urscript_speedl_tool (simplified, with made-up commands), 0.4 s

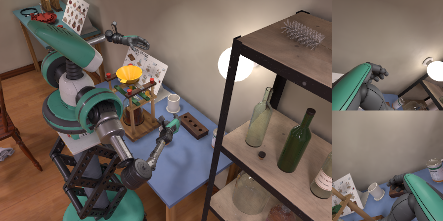R 12 1083 1166, -39 37 84, 90 -2 43, 84, tips 15 -2 125, 21 96 126, 4 96 125, -13 97 122, -28 97 106. L -145 853 1553, 59 21 -78, -79 0 -61, 84, tips 15 3 125, 21 -97 126, 4 -96 126, -12 -97 122, -28 -96 107. Base. Camera 2045, 0 66 75, 100 -1 0

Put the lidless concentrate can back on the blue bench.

halt
